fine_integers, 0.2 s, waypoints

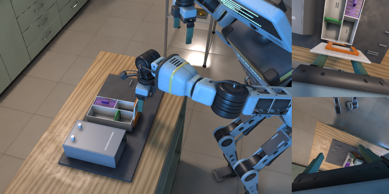R 406 -147 335, 0 0 -100, 0 100 0, 110. L 601 -48 114, 9 -6 -99, -55 -83 0, 69. Base. Camera 849 778 981, -22 -68 -70, -95 31 -1
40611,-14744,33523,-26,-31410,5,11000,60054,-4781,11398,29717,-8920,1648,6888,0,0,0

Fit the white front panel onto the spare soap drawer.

40604,-14759,33521,-26,-31409,-5,11000,61325,-3454,10705,30149,-8917,451,5942,-2,-3,0
